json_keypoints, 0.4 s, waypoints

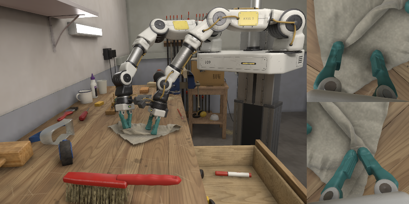R 582 -209 916, 14 24 -96, 93 29 21, 1. L 510 -138 898, 33 -11 -94, -31 -95 0, 45. Camera 1056 519 1238, -63 -73 -25, -75 66 -5
{"right": {"points": [564.6, -237.9, 1030.8, 571.7, -212.3, 913.3, 591.6, -206.2, 917.8]}, "left": {"points": [471.1, -125.4, 1010.5, 500.3, -169.1, 897.9, 520.4, -107.3, 897.9]}}

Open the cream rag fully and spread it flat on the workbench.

{"right": {"points": [565.8, -224.4, 1029.6, 588.4, -201.5, 913.4, 607.0, -192.7, 920.9]}, "left": {"points": [471.5, -125.5, 1008.5, 500.5, -169.3, 895.9, 520.7, -107.6, 895.8]}}
